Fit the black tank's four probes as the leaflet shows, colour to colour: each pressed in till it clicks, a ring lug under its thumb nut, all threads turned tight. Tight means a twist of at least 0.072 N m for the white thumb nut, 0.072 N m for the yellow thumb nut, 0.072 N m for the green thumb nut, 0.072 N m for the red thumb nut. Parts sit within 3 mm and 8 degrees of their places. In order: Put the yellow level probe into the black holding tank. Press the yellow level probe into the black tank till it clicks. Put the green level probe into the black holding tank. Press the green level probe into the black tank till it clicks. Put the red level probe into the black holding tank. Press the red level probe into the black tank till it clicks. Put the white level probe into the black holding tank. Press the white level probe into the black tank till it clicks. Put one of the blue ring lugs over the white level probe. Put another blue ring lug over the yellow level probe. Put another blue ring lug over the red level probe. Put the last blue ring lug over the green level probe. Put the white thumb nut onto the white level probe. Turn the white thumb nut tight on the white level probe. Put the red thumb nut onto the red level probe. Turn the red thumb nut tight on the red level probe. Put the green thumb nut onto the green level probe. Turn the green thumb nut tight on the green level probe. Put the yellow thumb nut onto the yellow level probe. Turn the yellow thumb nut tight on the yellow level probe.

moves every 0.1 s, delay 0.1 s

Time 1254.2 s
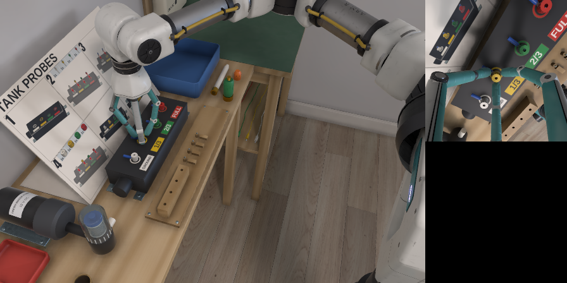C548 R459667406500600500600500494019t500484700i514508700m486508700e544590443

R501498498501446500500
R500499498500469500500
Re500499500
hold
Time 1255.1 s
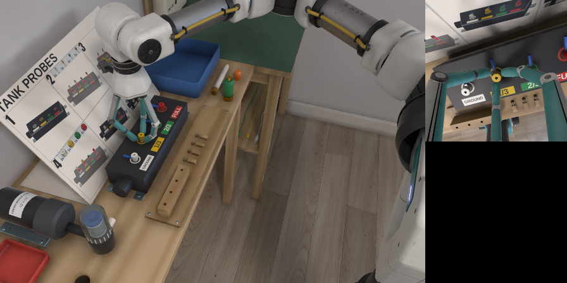C548 R459667406500600500591500541018t500485700i513508700m487508700e544590443

Rt500506500i495497500m505497500
Rt500502499i498498499m502499499
Rt500507497i491495496m508495496
R501499499t500512495i485491493m515491493
Rt500515495i481489492m518489492
Rt500514495i482489492
R501498499501513500500
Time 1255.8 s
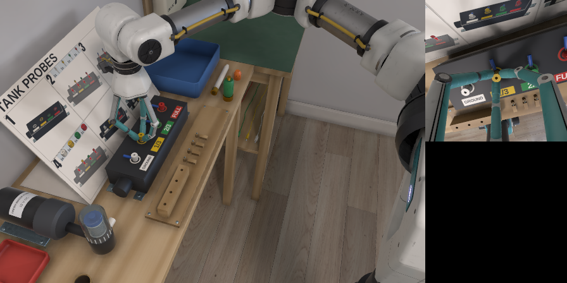C548 R459667406500600500591500541009t500490699i510506700m490505699e544590443

R501498499501537500500m518491493
R501498499501559500500m518492493e501497500
R501498499500573500500
R501498500500577500500
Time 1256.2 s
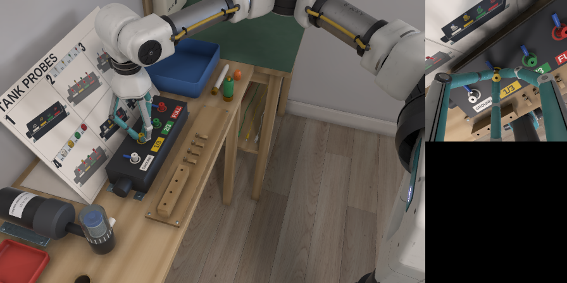C548 R459667406500600500600500491009t500490699i510505700m491505699e544590443

R501498500500579500500e501496500
R501498499500579500500
R501498499500579500500
R501498499500579500500e500495499
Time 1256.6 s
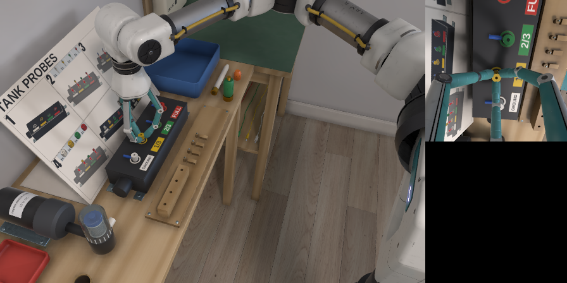C548 R459667406500600500556500417009t500490699i510505700m491505699e544589443

R501498499500580500500
R501498499500580500500
R501498498500580500500e498495498
R501498498500579500500
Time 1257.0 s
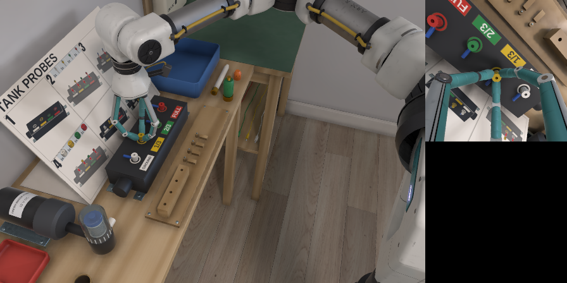C548 R459667407500600500470500404009t500490699i510506700m491506699e544587442

R501498498500579500500e499492498
R501498498500579500500
R501498498500579500500
R501498498500579500500i481491492e499494498
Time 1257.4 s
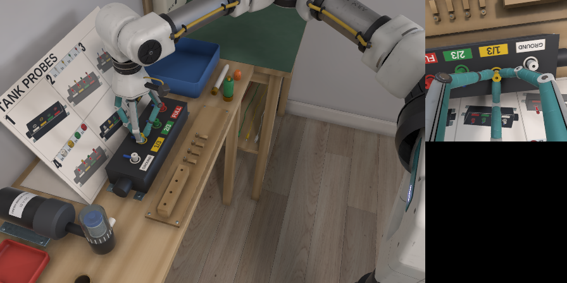C548 R459667407500600500407500463009t500490699i510505700m491506699e544585442

R501498498500579500500
R500497498500579500500
R500498498500580500500e500492498
R500498498500580500500
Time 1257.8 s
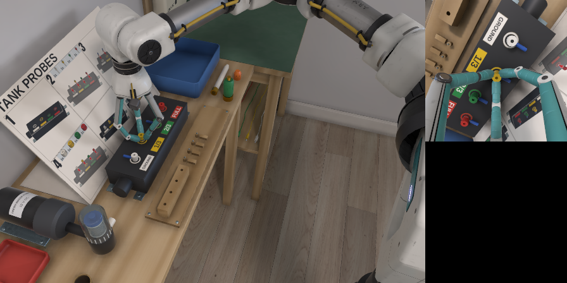C548 R459667406500600500412500548009t500490699i510506700m491505699e544582441

R500497498501579501500
R500498499501579501500e500492498
R500498499500579501500
R500497499500580500500
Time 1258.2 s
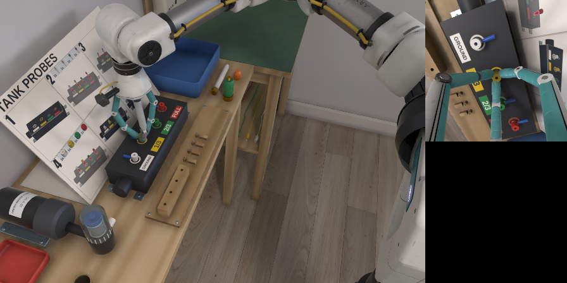C548 R459667406500600500482500598009t500490699i510506700m491505699e544579440

R500498499500580500500e499493497
R500498499500566500500
R500497499500542500500
R501498500500520500500
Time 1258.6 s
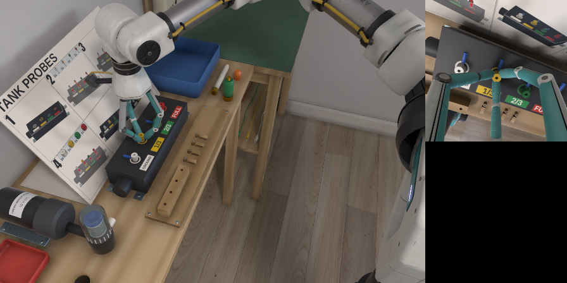C548 R459667406500600500555500584009t500490699i510506700m491505699e543577440

hold
hold
hold
R501497499501475500500t500510497i485493494m513494495e499502500
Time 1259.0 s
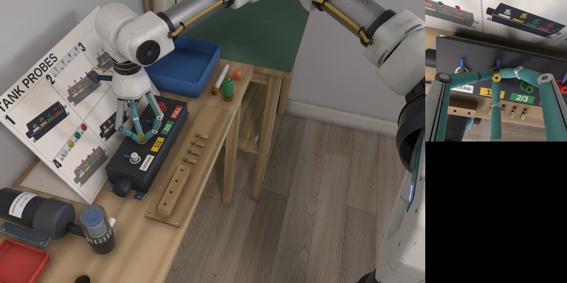C548 R459668406500600500560500580009t500490699i510506700m491505699e543577440

R501497499501450500500t500503499i495498498m505498498
R500498499500430500500t500499500i501500500m499500500e501509503
R501498499500423500500t500499500i502500500m499501500
R501498499500422500500t500498500i502500500m499501500e501509503
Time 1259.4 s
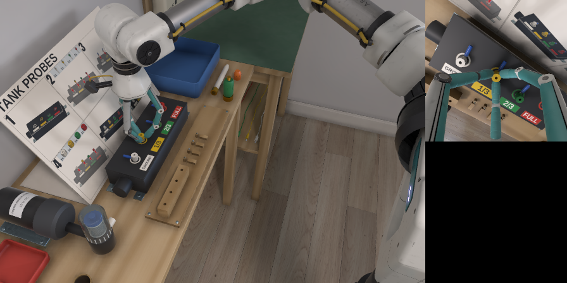C548 R459667406500600500501500600013t500488700i511507700m489506700e543579440

R501499499500421500500i502501500m499501500
R501499499500421500500t500497500i503501500m498502500e501509503
R500499499500420500500
R501499499500420500500e500508502
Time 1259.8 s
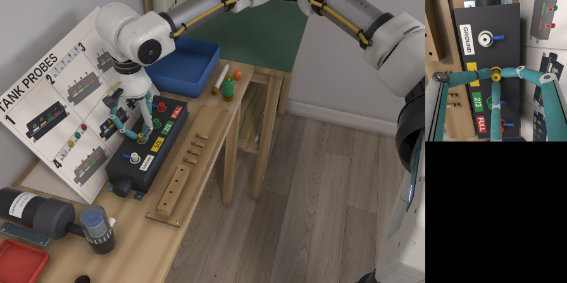C548 R459667406500600500423500564018t500485700i514508700m487508700e544582441

R500499498500421500500m499500500
R500499498501421500500
R501499498501421500500e499508501
R501499499501421500500
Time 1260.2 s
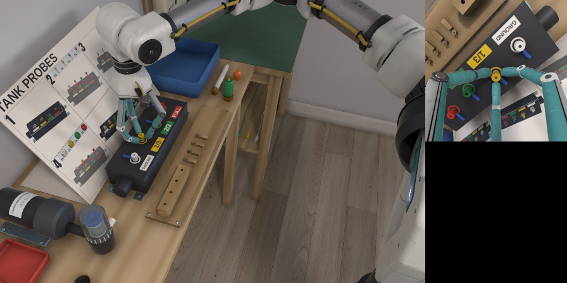C548 R459667406500600500402500481019t500484700i514508700m486508700e544584442

R500498499500421500500e500506501
R500499499500421499500
R500499499500420499500e499506500
R501499498501420500500
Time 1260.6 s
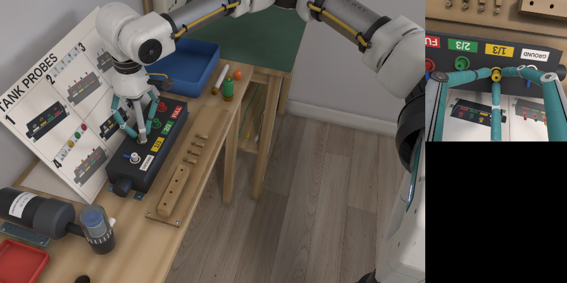C548 R459667406500600500453500412019t500484700i514508700m486508700e544586442

R501499498501420500500
R501499498500421500500e500506501
R500498499500421500500
R500498499500421500500
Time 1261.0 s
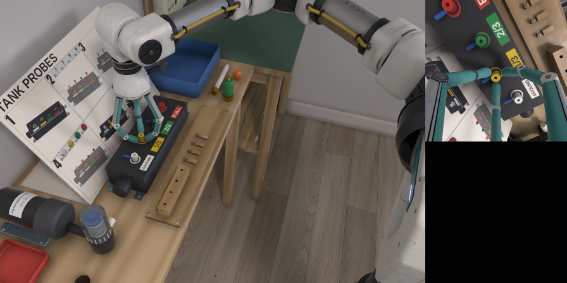C548 R459667406500600500539500408019t500484700i514508700m486508700e544588442

R501498499500421500500e501504501
R501499499501421500500
R500499499500421500500
R500499498500421500500e501506501
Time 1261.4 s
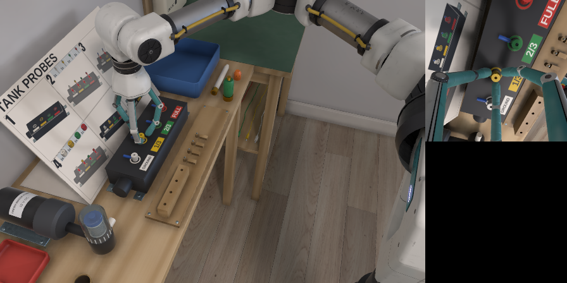C548 R459667406500600500596500472019t500484700i514508700m486508700e544590443

R500499499500425500500
R501499499500445500500
R501499499500469500500
R501499499
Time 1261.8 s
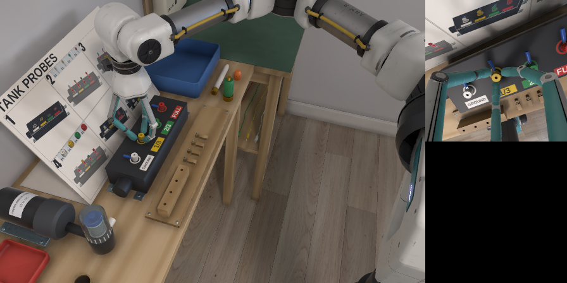C548 R459667406500600500592500539019t500484700i514508700m486508700e544591443

hold
hold
hold
Rt500506500i495497500m505497500
hold
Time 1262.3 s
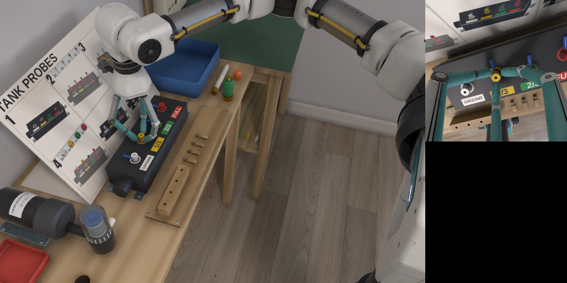C548 R459667406500600500591500541017t500485700i513508700m487507700e544591443

Rt500506500i495497500m505497500
Rt500500499i499499499m501500499
Rt500507498i493496497m508496497
Rt500512495i486492494m514492494
Rt500516494i482490492m519489492
hold
R501498499501513500500i482489492
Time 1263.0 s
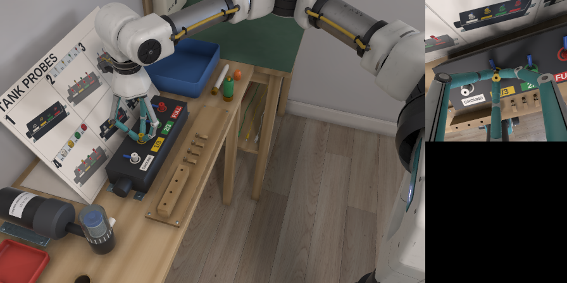C548 R459667406500600500591500541009t500490699i509506699m490505699e544591443

R501498499501537501500e500497500
R501498499500559501500
R501498499500572501500e501494500
R501498499500577500500t500512496i484490493m516492493
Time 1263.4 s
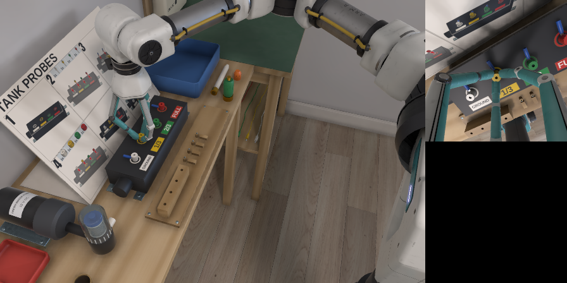C548 R459667406500600500600500501009t500490699i510506699m491505699e544590443

R501498499500579500500t500514495i482489492m518491492
R501498499500579500500e499497499
R501498499500579500500
R501498499500579500500e500494499
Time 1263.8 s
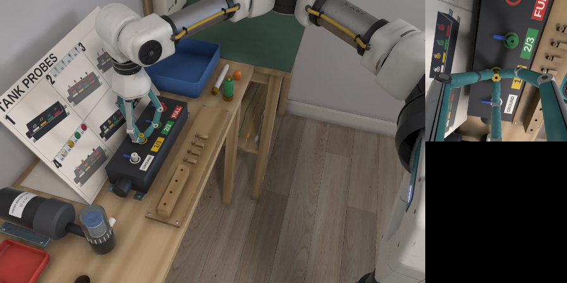C548 R459667406500600500565500424009t500490699i510506699m491505699e544589443

R501498499500579500500
R501498499500580500500e500495499
R501498498500580500500
R501498498500580500500e501493499
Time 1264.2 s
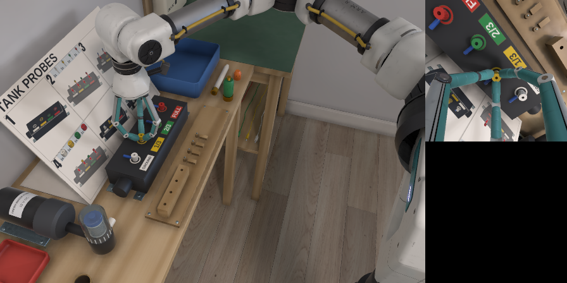C548 R459667406500600500482500402009t500490699i510506699m491505699e544587442

R501498498500579500500
R501498498500579501500
R501498498500579500500e501493499
R501498498500579500500
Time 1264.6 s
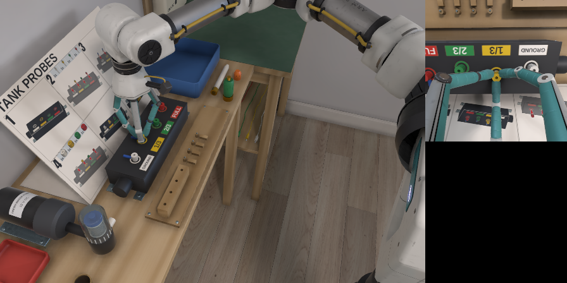C548 R459667406500600500412500452009t500490699i510506699m491505699e544585442

R500497498500579500500
R500497498500579501500e499493498
R500498498500579501500
R500498498500579501500
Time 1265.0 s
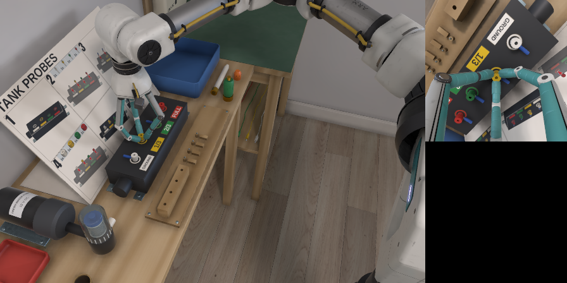C548 R459667406500600500407500538009t500490699i510505699m491505699e544582441

R500497498500579500500e500493498
R500497499500580500500
R500497499500580500500e500490497
R500497499500580501500
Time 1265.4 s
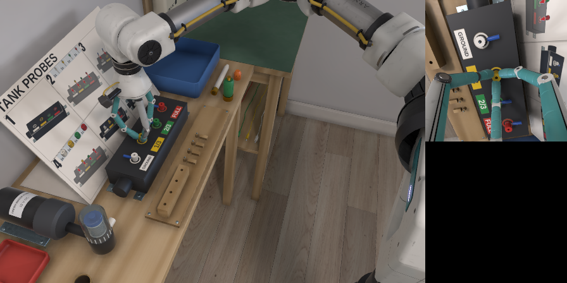C548 R459667406500600500471500596009t500490699i510505699m491505699e543580440

R500497499500579501500
R500498499500566501500e500493498
R500498499500542500500
hold
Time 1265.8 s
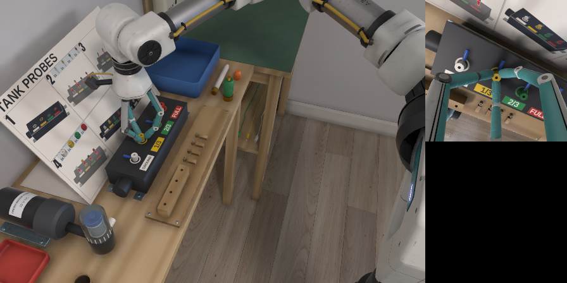C548 R459667406500600500551500586009t500490699i510506699m491506699e543577440

hold
hold
hold
R501497499500476500500t500510497i486492495m514493495
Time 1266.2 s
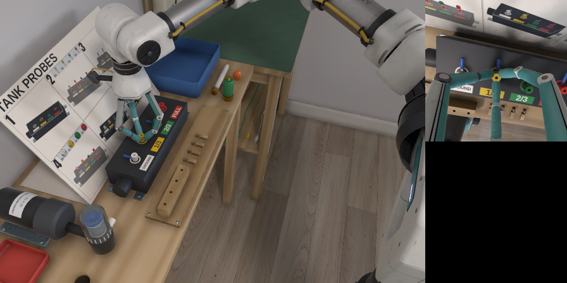C548 R459667406500600500559500581009t500490699i510506699m491505699e543577440

R501497499500451500500t500503499i495497498m505497498
R501497499500431500500t500499500i501500500m500501500e501511504
R501498499501424500500t500499500m499501500
R500498499501422500500t500499500i502500500m499501500e500508502
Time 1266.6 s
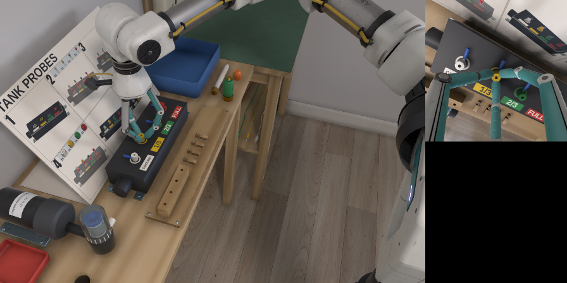C548 R459667406500600500512500599012t500488699i511507700m489506700e544579441

R501499499500421500500t500498500i502501500m499501500
R501499499500421500500t500497499i503501499m498502499e500508502
R501500499500420500500
R500500498500420500500i501501500m498501500
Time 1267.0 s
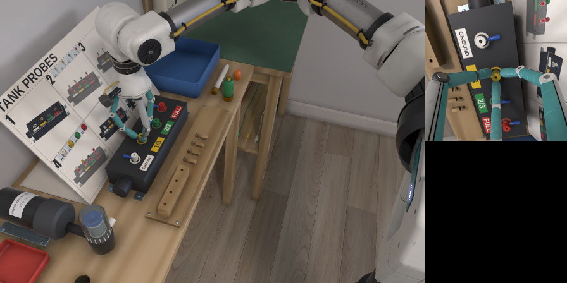C548 R459667406500600500431500572017t500485699i513508699m487508699e544582441

R500499498501421500500t500499500e498510501
R501498499501421500500t500499501
R501499499501421500500e500505501
R501499499500421500500
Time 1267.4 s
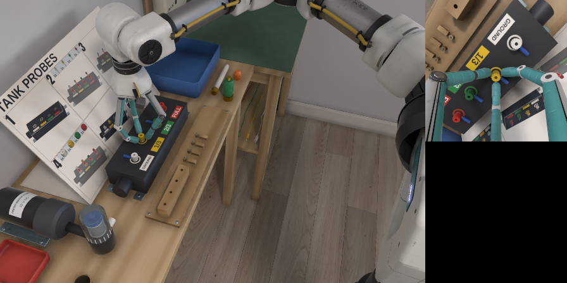C548 R459667406499600500400499492020t500484699i514508700m486508700e544585442

R500499499500421499500
R500499499501421499500e499506500
R500499499501421500500
R501498498501421500500
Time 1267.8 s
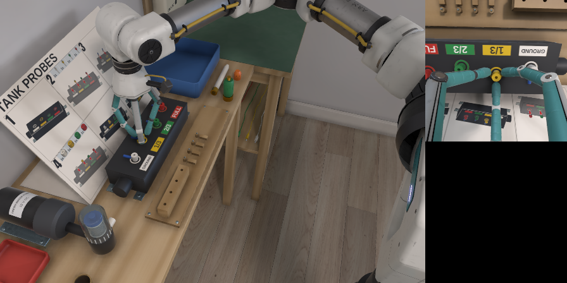C548 R459667407500600500443500418020t500483700i514508700m486508700e544586442

R501498498500420500500e500506501
R501498499500420500500
R500499499500421500500
R501499499501421500500e500506501
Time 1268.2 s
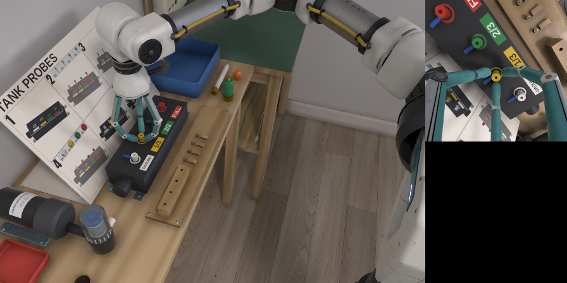C548 R459667406500600500529500404020t500483700i514508700m486508700e544588443

R501499499501421500500
R500498498501421500500e500502500
R500498498500421500500
R500499498500421500500
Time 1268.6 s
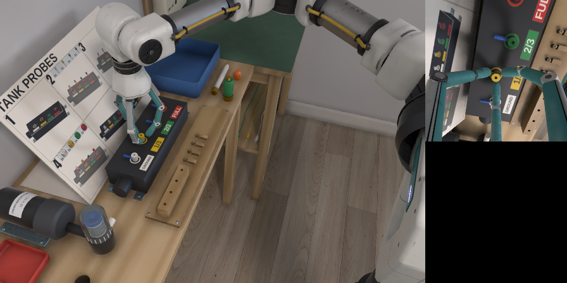C548 R459667406500600500592500462020t500483700i514508700m486508700e544589443

R501499499500425500500e500505501
R501499499500445500500
hold
R501499499500488500500
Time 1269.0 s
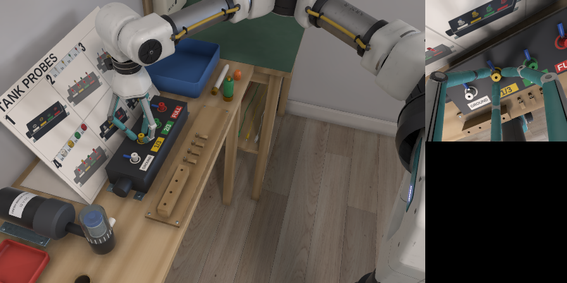C548 R459667406500600500593500536020t500483700i514508700m486508700e544590443

hold
R500499499
hold
hold
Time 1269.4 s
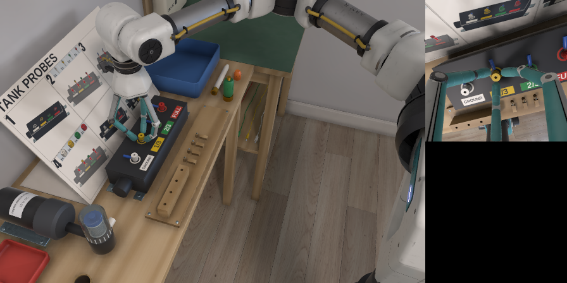C548 R459667406500600500591500541020t500483700i514508700m486508700e544590443

Rt500505500i496497500m505497500
hold
Rt500505500i496497500m505497500
Rt500501500i495497500m501499500
Rt500504499i495497498m506497498
Rt500509497i489494495m513493495
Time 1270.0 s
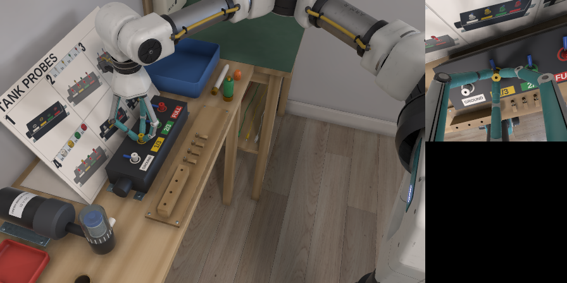C548 R459667406500600500591500541010t500488700i510506700m490506700e544590443

Rt500511496i488493494m514492494
Rt500510496
R501499499501513500500
R501499499501537500500i488493495
R501499499500559500500e501497500
